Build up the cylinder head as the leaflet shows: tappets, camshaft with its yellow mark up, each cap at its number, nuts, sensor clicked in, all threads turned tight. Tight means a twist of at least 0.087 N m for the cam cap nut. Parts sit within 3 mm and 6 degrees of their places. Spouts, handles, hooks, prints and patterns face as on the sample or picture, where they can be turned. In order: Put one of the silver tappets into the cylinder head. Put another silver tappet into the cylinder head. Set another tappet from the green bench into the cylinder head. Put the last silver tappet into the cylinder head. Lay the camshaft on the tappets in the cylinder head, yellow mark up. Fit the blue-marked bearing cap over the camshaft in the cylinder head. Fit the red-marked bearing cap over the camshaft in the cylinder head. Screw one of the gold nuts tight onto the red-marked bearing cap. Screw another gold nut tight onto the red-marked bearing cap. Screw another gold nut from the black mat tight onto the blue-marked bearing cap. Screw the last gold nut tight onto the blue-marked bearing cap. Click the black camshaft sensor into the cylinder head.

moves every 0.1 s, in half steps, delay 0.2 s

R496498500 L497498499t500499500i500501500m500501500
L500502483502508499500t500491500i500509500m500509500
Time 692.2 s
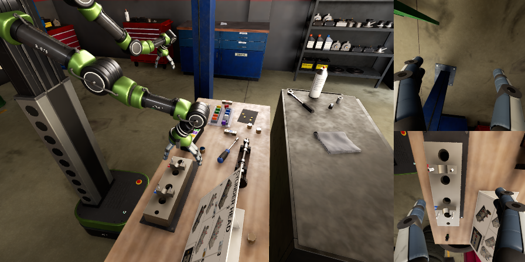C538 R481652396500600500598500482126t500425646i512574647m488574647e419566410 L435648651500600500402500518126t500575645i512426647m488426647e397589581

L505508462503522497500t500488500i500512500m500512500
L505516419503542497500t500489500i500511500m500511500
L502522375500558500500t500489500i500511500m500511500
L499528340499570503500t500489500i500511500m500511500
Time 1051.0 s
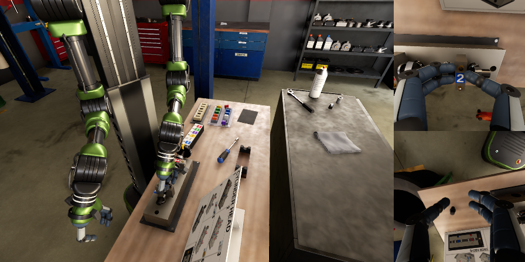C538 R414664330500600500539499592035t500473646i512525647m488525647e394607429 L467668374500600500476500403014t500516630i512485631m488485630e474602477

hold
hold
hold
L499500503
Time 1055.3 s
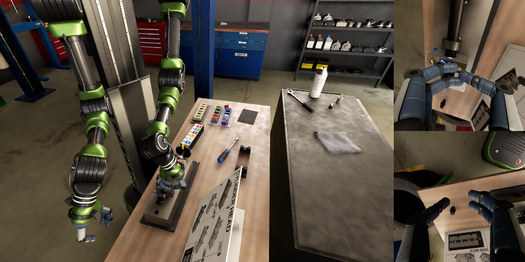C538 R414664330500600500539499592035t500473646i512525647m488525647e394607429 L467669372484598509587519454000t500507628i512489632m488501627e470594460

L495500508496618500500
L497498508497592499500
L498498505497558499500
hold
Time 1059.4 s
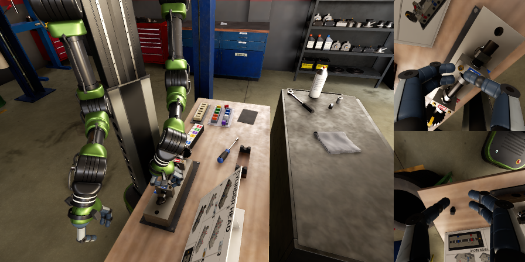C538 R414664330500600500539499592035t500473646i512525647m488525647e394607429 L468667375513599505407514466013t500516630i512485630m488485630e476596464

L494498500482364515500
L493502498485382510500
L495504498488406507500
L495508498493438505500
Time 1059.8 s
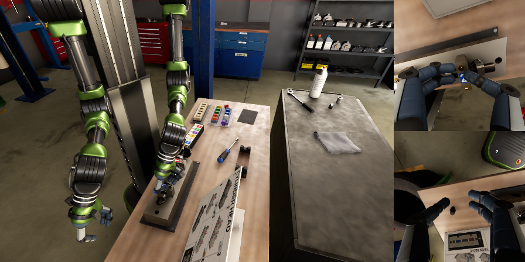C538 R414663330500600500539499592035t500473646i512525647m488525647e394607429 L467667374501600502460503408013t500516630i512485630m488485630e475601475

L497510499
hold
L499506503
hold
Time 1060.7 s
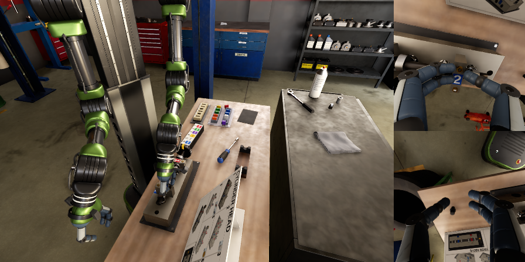C538 R414664330500600500539499592035t500473646i512525647m488525647e394607429 L467669374499600500479500402012t500515630i512486630m488486630e474602477

L501500502500504500500t500495500i500505500m500505500
L499500503500504500500t500495500i500505500m500505500
L499500503500508500500t500500499i500500501m500505500
L500500504500528500500t500497498i500503498m500502499
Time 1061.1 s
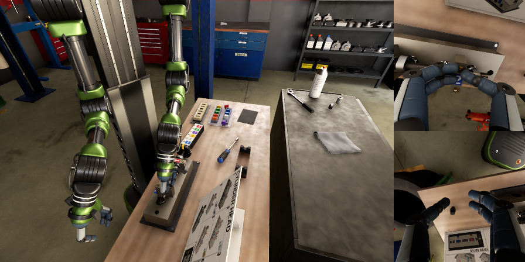C538 R414664330500600500539499592035t500473646i512525647m488525647e394607429 L467669374500600500477500403002t500509630i512489631m488492631e474602477

L502500506504552499500t500490492i500509494m500506495
L504500505507584495500t500483487i500514491m500511492
L505498507512610491500t500481485i500517489m500512492
L505498507512630487500
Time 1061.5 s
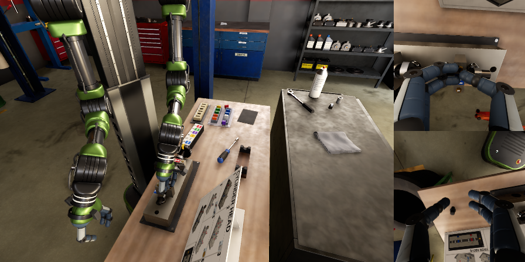C538 R414664330500600500539499592035t500473646i512525647m488525647e394607429 L467669374501600502456503410000t500508628i512489631m488498627e475601475

L507498506513638484500m500507496
L507498506509642484500i500519488
L508498505506642487500
L510498503503642492500
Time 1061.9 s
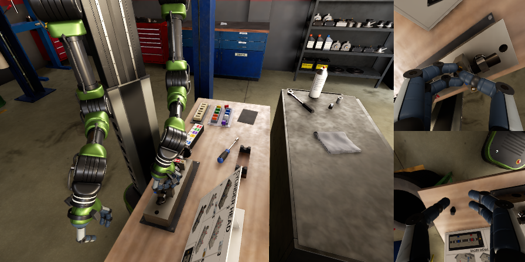C538 R414664330500600500539499592035t500473646i512525647m488525647e394607429 L467669375513599505409514462000t500508628i512489632m488501626e476597465

L509498501502642495500
L511498500502642499500
L510498498500642500500
L509498496501640502500
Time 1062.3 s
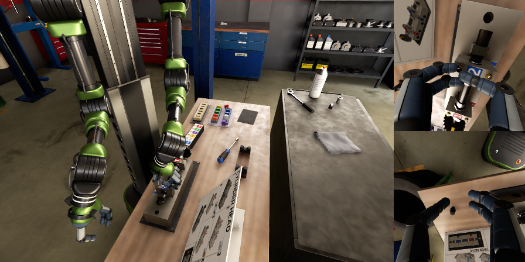C538 R414663331500600500539500592035t500473646i512525647m488525647e394607429 L469669375516598492413518545000t500507628i512489632m488501626e475592457

L509498495502640499500
L506498493502640499500
L503498492502642499500
L503498492502642499500
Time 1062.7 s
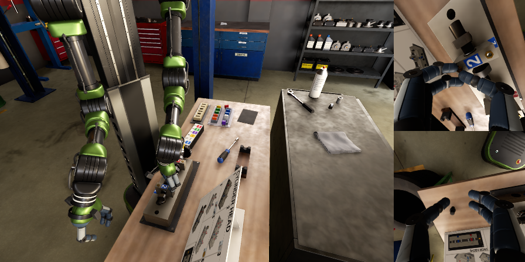C538 R414663331500600500539500592035t500473646i512525647m488525647e394607429 L470670374507598483460518590000t500507628i512489632m488501626e474589451

L501498491502642499500t500482488i500520487
L499496492501642497500
L497496493501642497500
L495498493499642498500
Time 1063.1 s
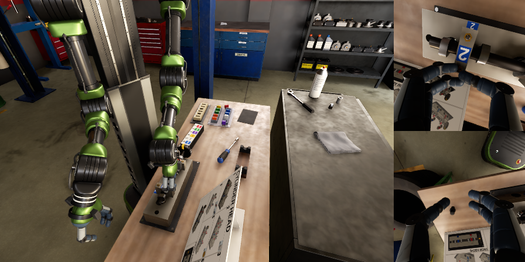C538 R414663330500600500539500592035t500473646i512525647m488525647e395607429 L470669373493598483533518593000t500507628i512489632m488501626e472587449

L493498494499642498500
L492498497499642498500i500521485
L490498497499642496500
L489498500499642496500
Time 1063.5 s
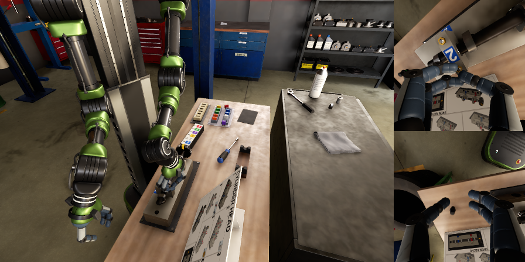C538 R414664330500600500539500592035t500473646i512525647m488525647e394607429 L469669372483598492588519543000t500507628i512489632m488501626e470589452

L490498502497644497500
L489498504497644499500
L490498506497642499500
L490498508497642499500
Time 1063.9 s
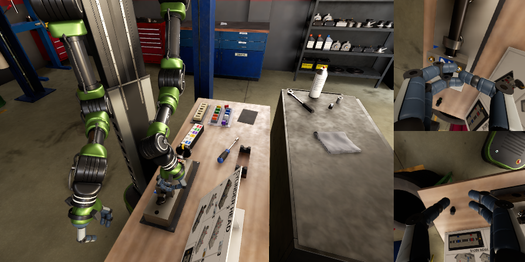C538 R414664330500600500539499592035t500473646i512525647m488525647e394607429 L468669372482598506593519469000t500507628i512489632m488501626e470593458

L493498509497638499500
L495498510497620499500
L497498510497594499500
L498498507496560500500
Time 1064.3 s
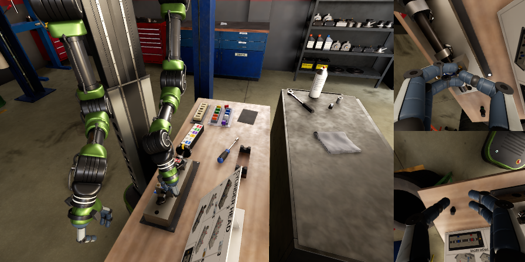C538 R414664330500600500539499592035t500473646i512525647m488525647e394607429 L467669372491598516548519414000t500507628i512489632m488501626e471596464

hold
hold
hold
hold
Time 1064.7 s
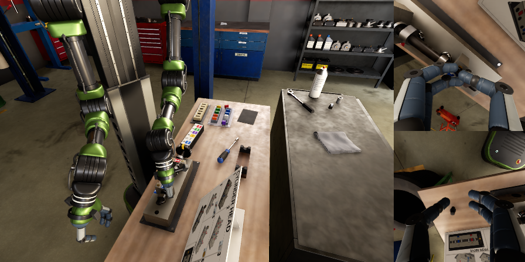C538 R414664330500600500539499592035t500473646i512525647m488525647e394607429 L467669373495599517524517404000t500507628i512489632m488501626e472597466

hold
Lt500486491i500517489m500505496
Lt500495497i500506497m500502499
L502494506t500501500i500499500m500499500
L502490506500496500500t500502500i500498500m500498500
L501486504500474500500t500504500i500496500m500497500
L501486502500446500500t500507500i500493500m500489501
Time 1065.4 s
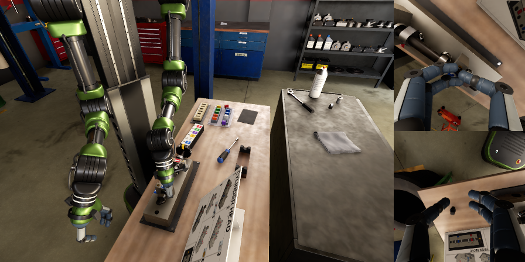C538 R414664330500600500539499592035t500473646i512525647m488525647e394607429 L467669373495599516524517404000t500508629i512489632m488500627e472598466

L501488497500412500500i500496499m500488502
L503492497500386500500t500505501i500499499m500489503
L505496496499370498500
L507496495499364498500m500496502
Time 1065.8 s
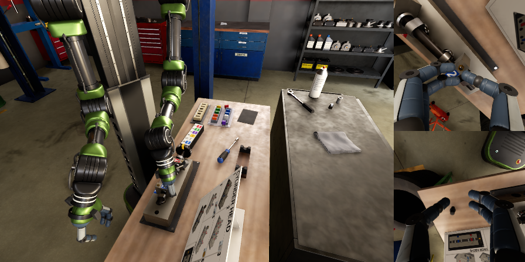C538 R414664330500600500539499592035t500473646i512525647m488525647e394607429 L467667373490598515552518416010t500514629i512484632m488491628e471597464

L507498497499360498500
L508496499499360498500
L510498503499358498500
L510496503499358498500
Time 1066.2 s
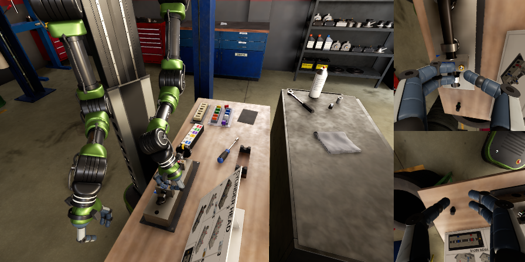C538 R414664330500600500539499592035t500473646i512525647m488525647e394607429 L467667372482598505595518473013t500516630i512485631m488486630e470593458

L510498505501358497500
L508498505502360499500
L507498508502360499500
L506498510502360499500
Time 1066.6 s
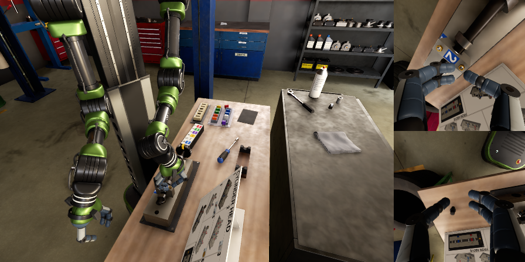C538 R414664330500600500539499592035t500473646i512525647m488525647e394607429 L468667372485598490581518555014t500516630i512485631m488485630e470589452

L506496510502360499500
L504498511502360499500
L502498510502360499500
L500498511502358499500
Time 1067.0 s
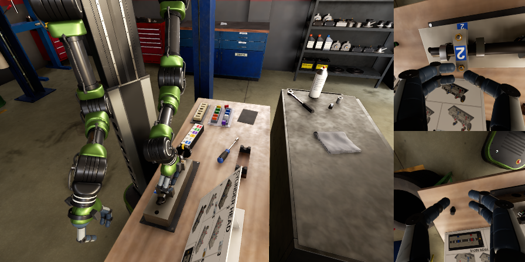C538 R414664330500600500539499592035t500473646i512525647m488525647e394607429 L469667373496598482520518596014t500516630i512485631m488485630e472587450

L498498511500358500500
L498498511500358500500
L496498512501358502500
L495498508501360502500
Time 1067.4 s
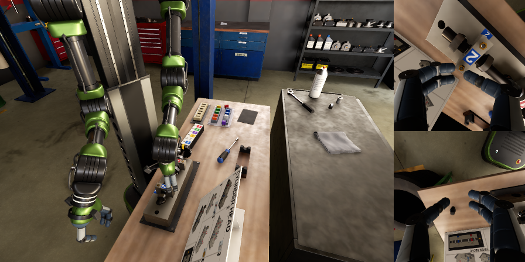C538 R414664330500600500539499592035t500473646i512525647m488525647e394607429 L469667373509598484456518588014t500516630i512485631m488485630e474589452

L493498509501360502500
L494498507500358504500
L493498505500358506500
L493498505498358511500
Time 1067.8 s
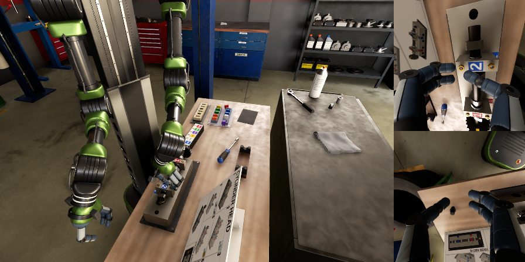C538 R414664330500600500539499592035t500473646i512525647m488525647e394607429 L469667374518598494407518532014t500516630i512485631m488485630e476593458

L493498503494360517500
L493498503489360521500
L494498500486360520500
L494498500485362516500
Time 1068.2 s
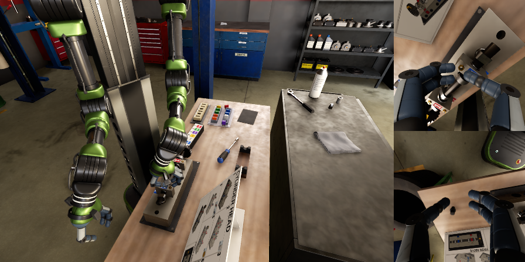C538 R414664330500600500539499592035t500473646i512525647m488525647e394607429 L468667375510599505415511449014t500516630i512485631m488485630e476598467

L493502498485380510500
L495504498488404507500
L497508497493440503500
L497510499496468501500
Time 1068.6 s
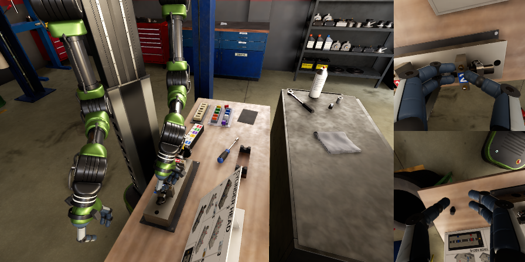C538 R414664330500600500539499592035t500473646i512525647m488525647e394607429 L467668374501600502460503408014t500516630i512485631m488485630e475602476

hold
L499506503
hold
hold
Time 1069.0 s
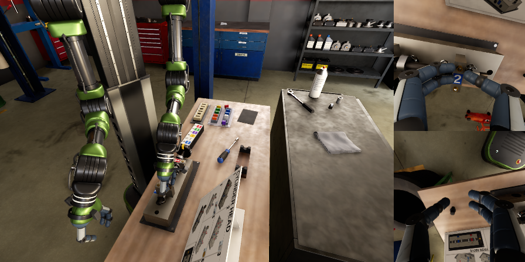C538 R414664330500600500539499592035t500473646i512525647m488525647e394607429 L467669374500600500479500402014t500516630i512485631m488485630e474602477

hold
L501498502500502500500t500496500i500505499m500504500
Lt500495500i500506499m500505500
L501498504500504500500t500495500m500505500
L500500504500504500500t500495500i500505500m500505500
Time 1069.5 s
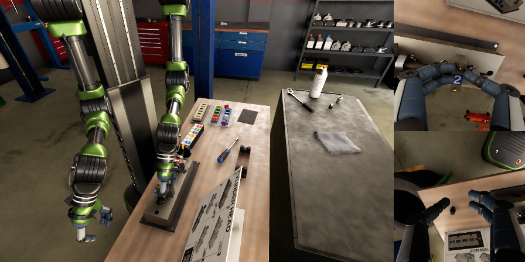C538 R414664330500600500539499592035t500473646i512525647m488525647e394607429 L467669374500600500479500402010t500514630i512487631m488487631e474602477

L500500504500504500500t500495500i500499500m500505500
L499498503500508500500t500495500i500499500m500505500
L500500504500528500500t500497498i500504498m500502499
L502500506504552499500i500504498
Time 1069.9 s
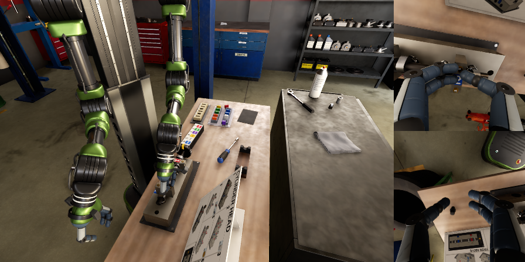C538 R414664330500600500539499592035t500473646i512525647m488525647e394607429 L467669374500600500476500403000t500508630i512489631m488493631e474602477

L505500507507584495500t500496497i500507498m500502498
L505500507512612491500
L505498507513630489500
L504500505513638484500t500494497i500506497
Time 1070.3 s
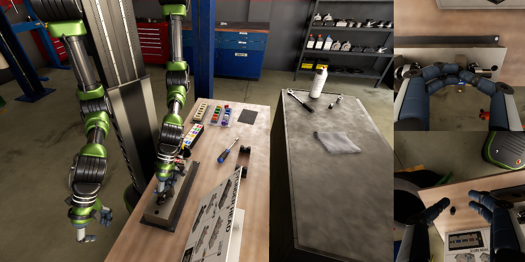C538 R414664330500600500539499592035t500473646i512525647m488525647e394607429 L467669374502600503449504414000t500508629i512490631m488495629e475600473

L506500504509642484500m500501500
L506500504505644485500t500493496i500507496m500502499
L508500503503644490500
L508500503502644495500i500508495m500502499
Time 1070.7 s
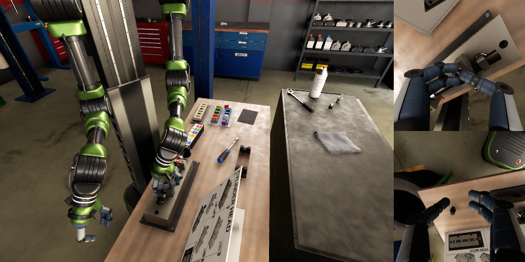C538 R414664330500600500539499592035t500473646i512525647m488525647e394607429 L468669375514599503405515471000t500508629i512490632m488496629e476596462

L509498501502642499500t500493496i500509495
L508498499503642501500t500492496i500510494m500502499
L507498497503642501500
L507498497502642499500
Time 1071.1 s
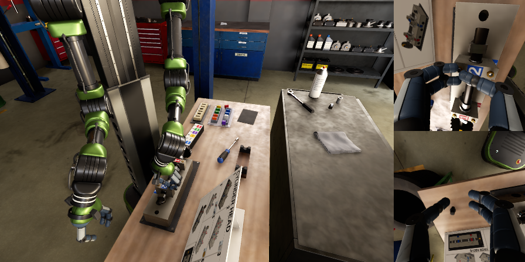C538 R414664330500600500539500592035t500473646i512525647m488525647e394607429 L469669375515598490418518555000t500508629i512490632m488497628e475591455

L507498495502642499500t500491495i500511493m500503498
L504498494501642497500
L502498495501642497500
L502498493501642497500t500490494i500512492m500503498
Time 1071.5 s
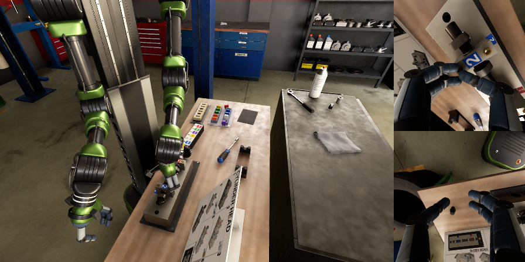C538 R414664330500600500539500592035t500473646i512525647m488525647e394607429 L470669374505598483470518594000t500508629i512490632m488498628e474588450

L500498494501644497500
L498498494501644497500t500489493i500513491m500504498
L496498495499644498500
L494498496499644498500t500488492i500514490m500504497
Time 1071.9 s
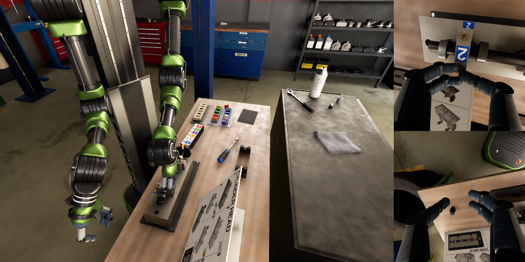C538 R414664330500600500539500592035t500473646i512525647m488525647e394607429 L469669373491598484544518588000t500508629i512490632m488499628e471587450

L494498496499644498500
L493498498499644496500t500487492i500515490m500504497
L491498499499644496500
L492498501497644497500i500516489m500505497
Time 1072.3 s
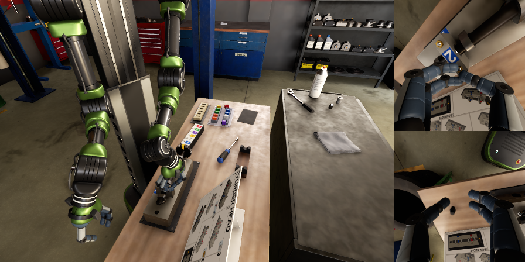C538 R414664330500600500539499592035t500473646i512525647m488525647e394607429 L468669372482598497596519522000t500507629i512490632m488499627e470590454

L491498504497642499500t500486491i500517488m500505496
L491498505497638499500
L493498505497620499500t500485490m500506496
L496498506497594499500i500518487
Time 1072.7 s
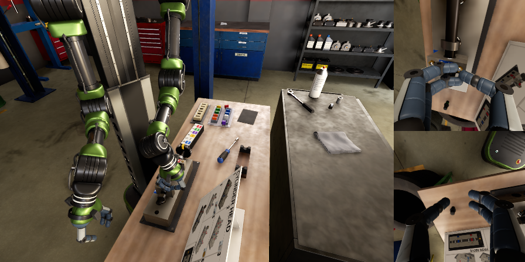C538 R414664330500600500539499592035t500473646i512525647m488525647e394607429 L467669372483598509588519457000t500507629i512490632m488500627e470594460

L498498505496560500500
L498498505496532500500t500484489i500519486m500506495
hold
L499498503
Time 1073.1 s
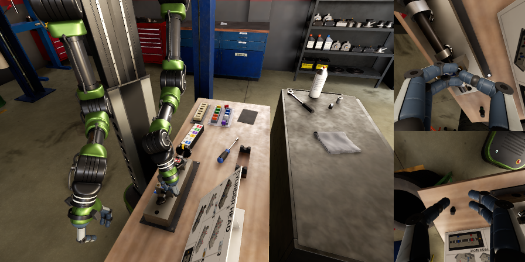C538 R414664330500600500539499592035t500473646i512525647m488525647e394607429 L467669373490598515558518420000t500507629i512490632m488500627e471596464

Lt500483488i500520485m500507495
L499498503500500500500
hold
Lt500482487i500521484m500508494
Lt500486491i500517489m500506496
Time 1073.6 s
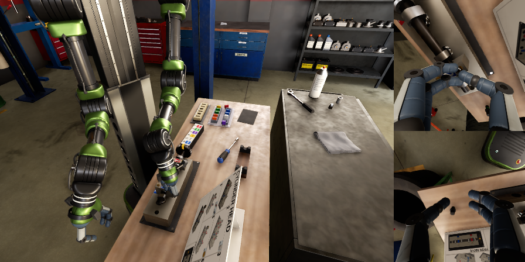C538 R414664330500600500539499592035t500473646i512525647m488525647e394607429 L467669373490598515554518418000t500507629i512490632m488501627e471596464

Lt500495498i500506497m500502499
L500496504t500501500i500499500m500499500
L500492504t500502500i500498500m500497500
L500490504500496500500t500504500i500496500m500496500
L501488502500474500500t500507500i500493500m500489501
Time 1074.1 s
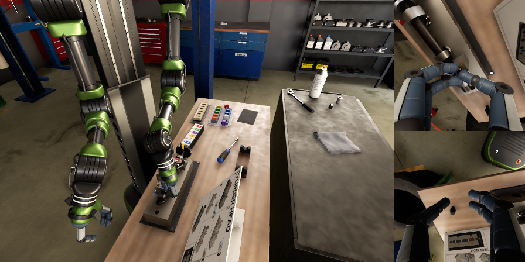C538 R414664330500600500539499592035t500473646i512525647m488525647e394607429 L467669373490598515554518418000t500508629i512489632m488499628e471597464

L502486499500448500500i500496499m500488502
L504490499500414500500i500498499m500490502
L506494498499390498500t500502500m500494502
L506496500499372498500
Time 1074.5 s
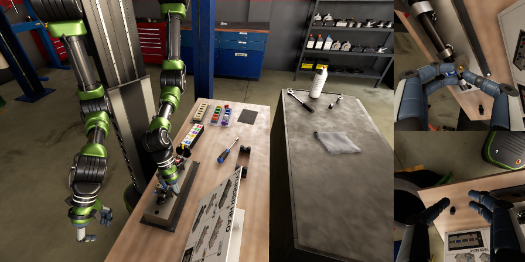C538 R414664330500600500539499592035t500473646i512525647m488525647e394607429 L467667373487598512572518433011t500515629i512484631m488488629e471596463

L508496499499366498500
L509498501499362498500
L510496503499362498500
L508498505499362498500m500499500
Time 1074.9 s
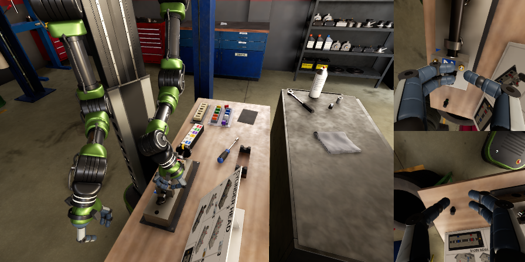C538 R414664330500600500539499592035t500473646i512525647m488525647e394607429 L468667372482598501598518495013t500516629i512484631m488486630e470592457

L508498505501362497500
L507498508502362499500
L507498508502360499500
L506496510502360499500
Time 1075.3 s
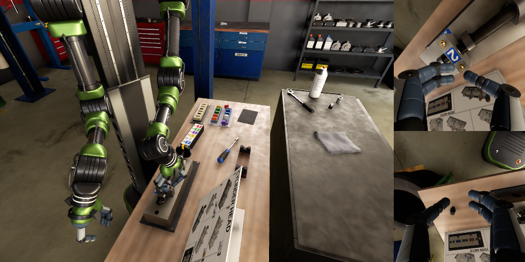C538 R414664330500600500539499592035t500473646i512525647m488525647e394607429 L469667372488598487568518571014t500516629i512484631m488485630e470589451

L504498511502362499500
L502498512502362499500
L502498512502362499500
L500498511502362499500
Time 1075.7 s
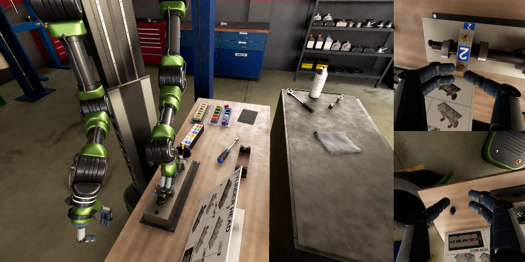C538 R414664330500600500539499592035t500473646i512525647m488525647e394607429 L469667373498598482510518598014t500516629i512484631m488485630e473587449

L498498511503362501500
L497498510504360505500
L495498510508360510500
L495496508510360515500
